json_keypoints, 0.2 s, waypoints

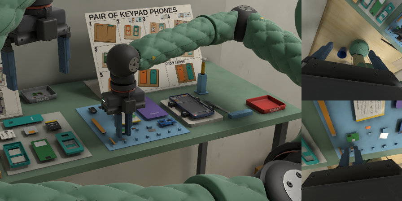R 626 13 26, 0 -1 -100, -37 -93 1, 16. L 550 329 302, 0 0 -100, 0 -100 0, 110. Camera -111 798 604, 58 -71 -41, -77 -64 3
{"right": {"points": [625.9, 14.1, 145.6, 632.4, 30.1, 25.5, 618.9, -3.3, 25.8]}, "left": {"points": [550.1, 328.6, 422.0, 549.9, 263.6, 302.0, 549.8, 393.6, 302.0]}}

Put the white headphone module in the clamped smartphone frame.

{"right": {"points": [625.6, 14.0, 134.1, 632.1, 30.1, 14.0, 618.6, -3.3, 14.2]}, "left": {"points": [549.9, 328.6, 421.9, 549.8, 263.7, 301.9, 549.7, 393.7, 302.0]}}
